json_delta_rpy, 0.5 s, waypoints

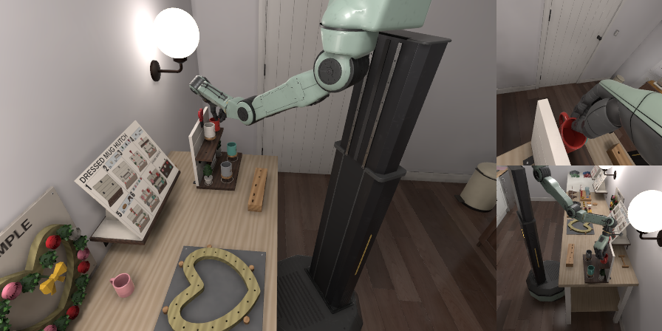R 259 -702 260, 6 -15 -99, -97 -23 -2, 0, tips 20 49 149, 31 65 150, 9 65 150, -13 52 68. Base. Camera 586 603 896, -29 -76 -58, -93 36 -1

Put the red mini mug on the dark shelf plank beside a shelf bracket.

{"arm": {"position": {"x": -0.4, "y": 0.2, "z": -3.6}, "rotation": {"roll": 0.1, "pitch": 0.0, "yaw": -0.9}, "thumb": {"thumb_x": 2.3, "thumb_y": 20.9, "thumb_z": -8.5}, "index": {"index_x": -2.1, "index_y": -8.8, "index_z": -3.5}, "middle": {"middle_x": -1.9, "middle_y": -11.9, "middle_z": -5.9}, "ring": {"ring_x": 0.0, "ring_y": 0.1, "ring_z": 0.0}}}
